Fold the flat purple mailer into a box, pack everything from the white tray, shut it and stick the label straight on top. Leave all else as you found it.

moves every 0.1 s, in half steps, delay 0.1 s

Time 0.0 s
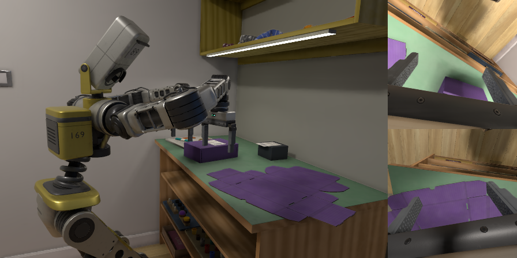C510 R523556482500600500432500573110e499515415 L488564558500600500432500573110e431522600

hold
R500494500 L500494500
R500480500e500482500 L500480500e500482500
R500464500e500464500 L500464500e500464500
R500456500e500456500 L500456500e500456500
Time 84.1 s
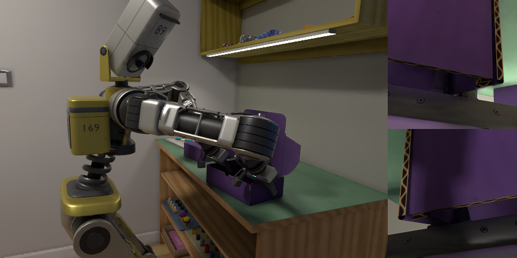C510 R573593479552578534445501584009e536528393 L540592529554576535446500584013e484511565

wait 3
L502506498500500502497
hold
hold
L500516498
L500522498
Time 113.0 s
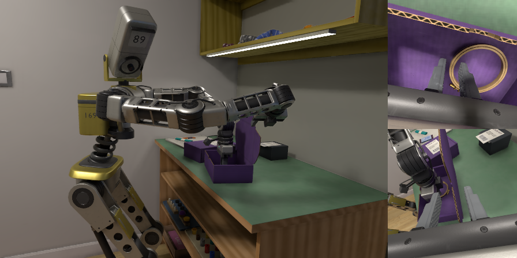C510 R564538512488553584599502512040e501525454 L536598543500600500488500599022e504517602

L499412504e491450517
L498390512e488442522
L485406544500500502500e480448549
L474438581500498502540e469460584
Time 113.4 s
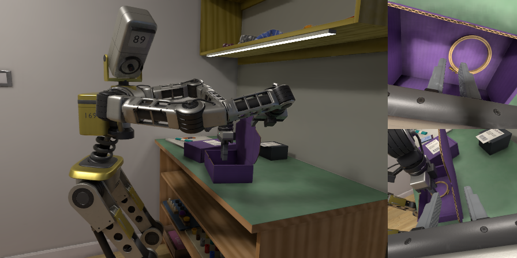C510 R564538512488553584599502512040e501525454 L536580544501600500488500599022e502506606

L467468608500496500540e457474604
L463484619500496500534e448486610
L462492623500496502500e438496608
L461494625502496502500e429502604
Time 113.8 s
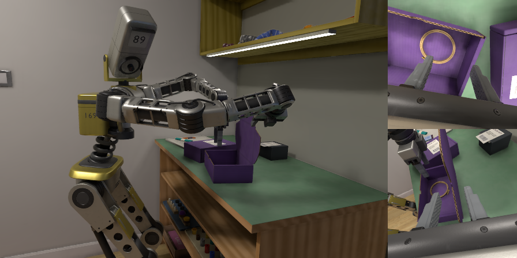C510 R564538512488553584599502513040e501525454 L529570566501600500486500599068e493500627

L461496625502496500500e422510597
L461496625502496500500e413516591
L461498625502496502500e406524584
L459502625e402530573
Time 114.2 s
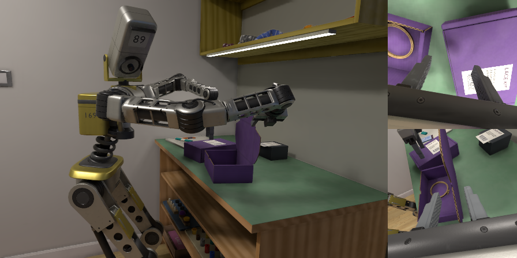C510 R564538512488553584599502513040e501525454 L520569593501600500483500599068e475502649

L459504625502496500500e398536562
L461506625502496500500e398546552
L461508625502496502500e405550539
L461510625502496502500e407546527
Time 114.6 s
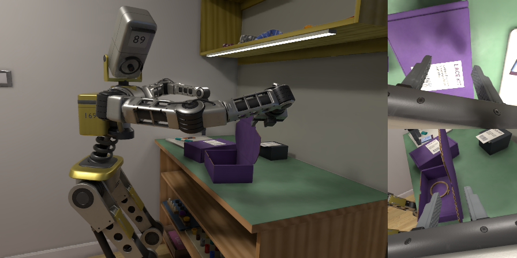C510 R564538512488553584599502512040e501525454 L512569621501600500480501598068e453510663

L461510625502496500500
L461510627502496500500
L459510627502496500500
L461508619502496500500
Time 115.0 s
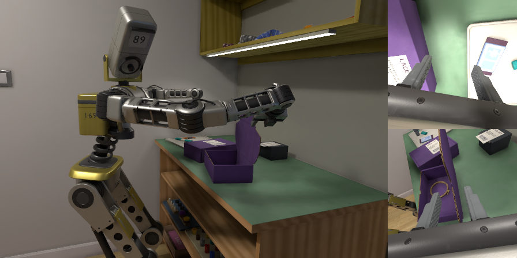C510 R564538512488553584599502512040e501525454 L503571648500600499478501597068e433521668

L469506596
L478506569502498502500
L491504537
L497500514
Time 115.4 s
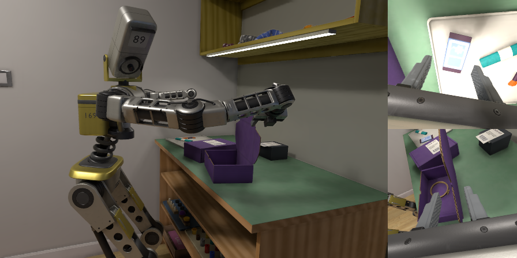C510 R564538512488553584599502512040e501525454 L496572669500600499476501597068e424526667

hold
L500500500
L502504500
L504518501
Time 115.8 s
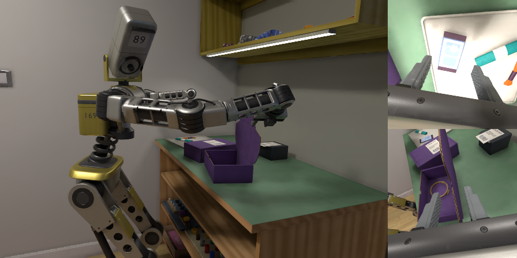C510 R564538512488553584599502512040e501525454 L496572670500600500475500597068e424526667

L506534501
L510558500
L514576501500502500500
L512576502
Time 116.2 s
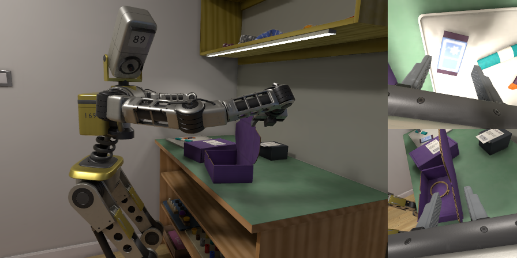C510 R564538512488553584599502512040e501525454 L497580670500600500475500597068e425525667

L506564501
L502550500
L502538500
L500520500
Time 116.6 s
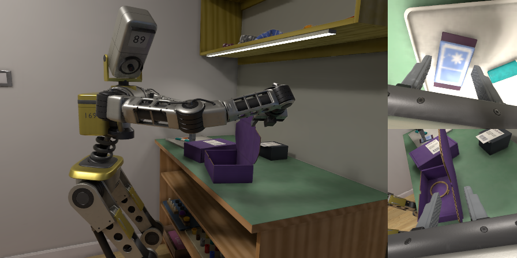C510 R564538512488553584599502512040e501525454 L499595671499600500476500597068e429524668

hold
L500500500
L500500500500500500497
L500500500
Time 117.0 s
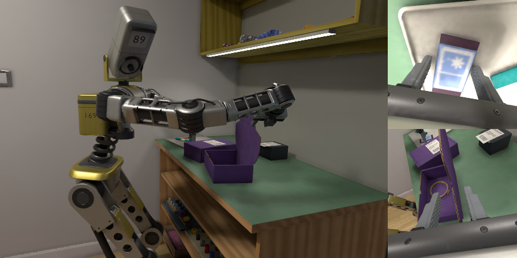C510 R564538512488553584599502512040e501525454 L499597671500600500476500597068e429524668

L500500500500500500497
hold
L500500500500500500497
hold
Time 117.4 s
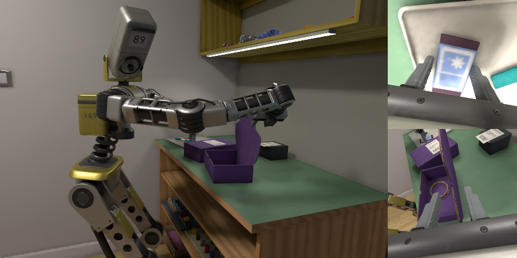C510 R564538512488553584599502512040e501525454 L499597671500600500476500597062e429524668

L500498500500500500497
hold
hold
hold
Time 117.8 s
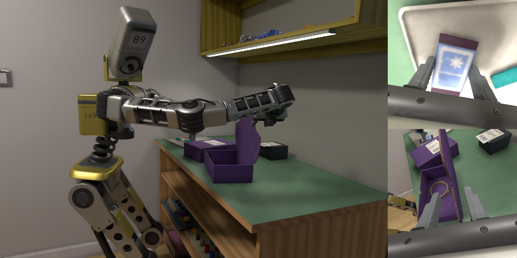C510 R564538512488553584599502512040e501525454 L499597671500600500476500597057e429524668

L500476500
L500446500
L500412498
L504390491
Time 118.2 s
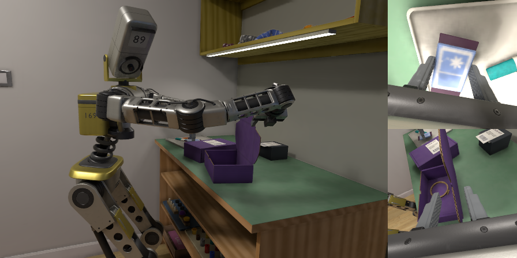C510 R564538512488553584599502512040e501525454 L499589671500600500476500597057e428524667

L512398460500502500500
L523422425
L532458398500502502500
L535486383500504502500
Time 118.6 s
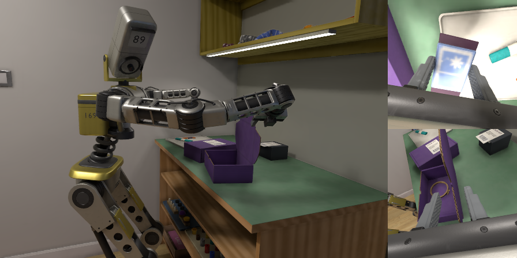C510 R564538512488553584599502512040e501525454 L502569659500600500477500597057e430522668

L536498377
L536500377498502500500
L536500377498504500500e583464480
L536500377e589458470
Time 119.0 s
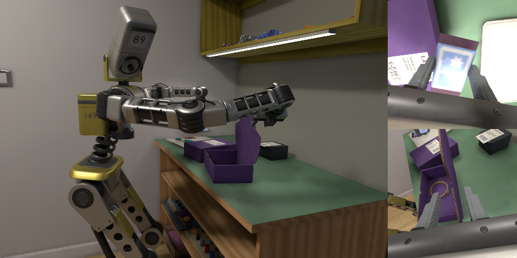C510 R564538512488553584599502512040e501525454 L510568632499600500480500598057e445516666

L536500377500502500500e593460461
L536500377500502500500
L536502377498504500500
L536504377
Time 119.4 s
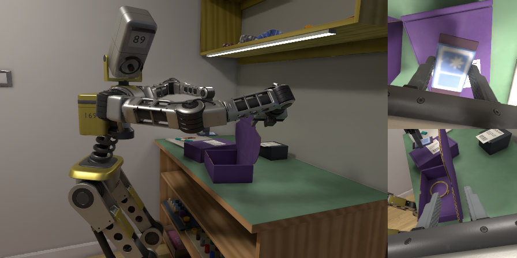C510 R564538512488553584599502512040e501525454 L518568604499600501482499598057e466508657

L534506376498504498500e587478421
L532506376
L532506378498502500500
L532508378498504500500
